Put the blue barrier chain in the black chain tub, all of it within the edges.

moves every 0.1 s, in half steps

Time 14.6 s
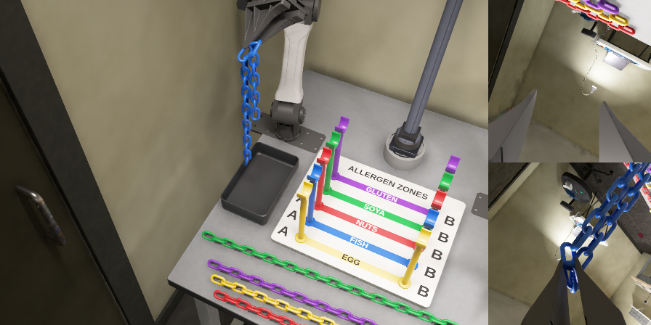C553 R491693453471546416570570515014 L613769361431516429572530437075

hold
hold
hold
hold
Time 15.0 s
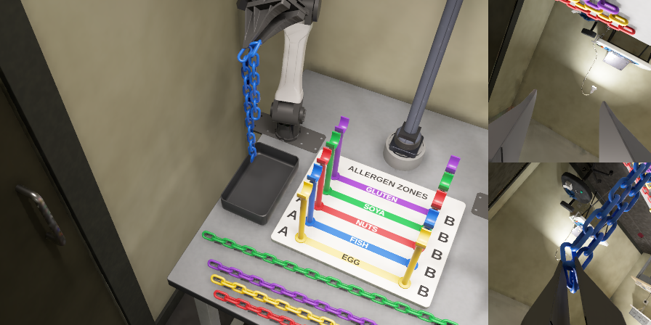C553 R491693453471546416570570515014 L613769361431516429572530437075

hold
hold
hold
hold
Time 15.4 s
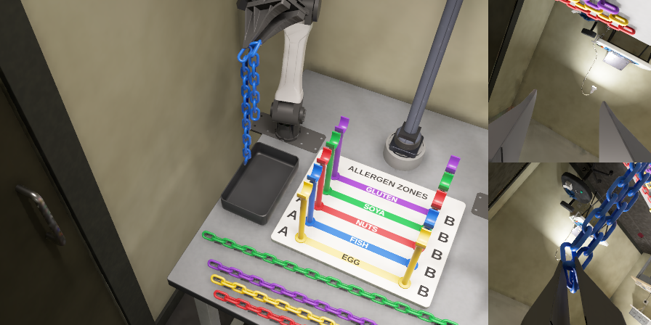C553 R491693453471546416570570515014 L613769361431516429572530437075

hold
hold
hold
hold
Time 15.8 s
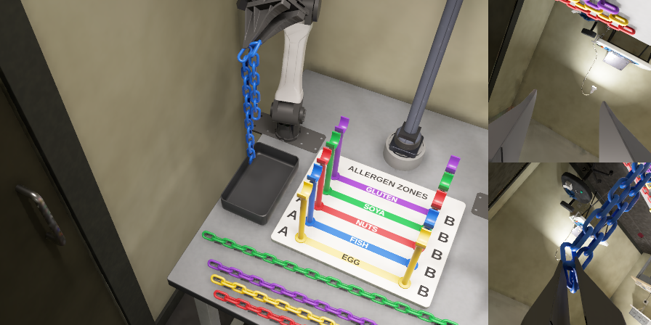C553 R491693453471546416570570515014 L613769361431516429572530437075

hold
hold
hold
hold
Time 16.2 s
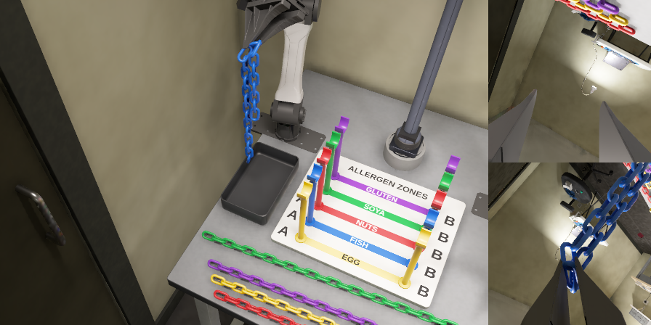C553 R491693453471546416570570515014 L613769361431516429572530437075

hold
hold
hold
hold
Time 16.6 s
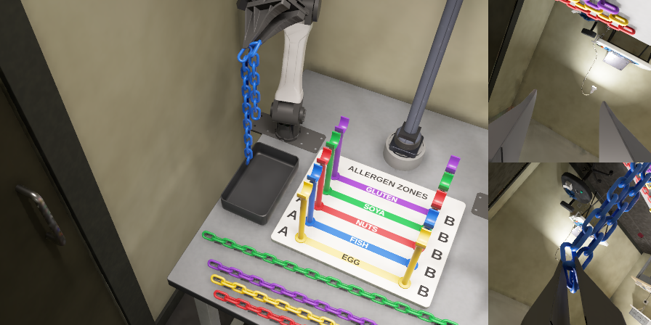C553 R491693453471546416570570515014 L613769361431516429572530437075

hold
hold
hold
hold
